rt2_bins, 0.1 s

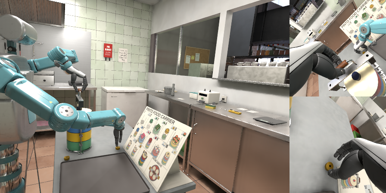R 588 -168 827, 0 0 -100, 50 87 0, 39, tips 15 20 125, 24 74 125, 7 74 125. L 378 -68 1135, 5 1 -100, -100 0 -5, 10, tips 15 -33 124, 21 -58 125, 4 -58 125. Base. Camera 273 -1104 1279, 45 88 -16, 89 -45 6

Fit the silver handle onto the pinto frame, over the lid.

0 128 128 128 128 128 128 150 128 128 128 128 128 128 128 128 128 128 128 120 128 128 128 255 128 128 128 128 128 128 128 128 128 128 128 128
